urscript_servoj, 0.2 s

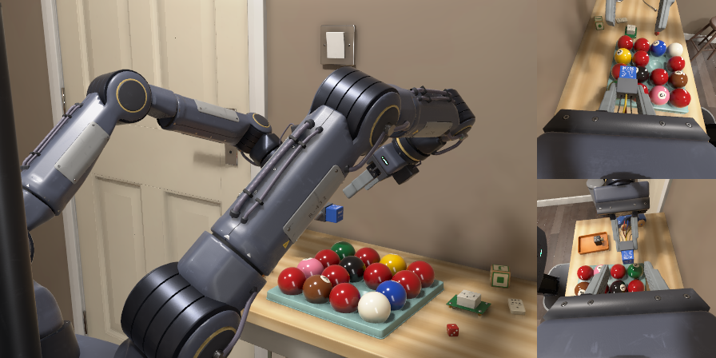R joints 6 41 0 55 27 85 83, 601 -161 187, 3 74 -68, 100 -4 0, 60. L joints -19 55 -12 59 44 67 84, 607 -73 125, -1 -78 -63, -100 1 0, 31. Torso joints 401. Base. Camera -406 -664 492, 79 56 -25, 58 -82 -1
servoj([0.0986, 0.7226, 0.0042, 0.9610, 0.4789, 1.4825, 1.4543]) # right
rq_move(116) # right
servoj([-0.3352, 0.9597, -0.2040, 1.0250, 0.7717, 1.1669, 1.4695]) # left
rq_move(183) # left
set_torso([0.401])
set_base([0.000, 0.000, 0.0000])

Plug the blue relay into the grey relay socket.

servoj([0.1150, 0.7191, 0.0025, 0.8655, 0.4786, 1.5806, 1.4835]) # right
servoj([-0.3587, 0.9464, -0.2175, 1.0701, 0.7988, 1.0597, 1.5185]) # left
rq_move(255) # left
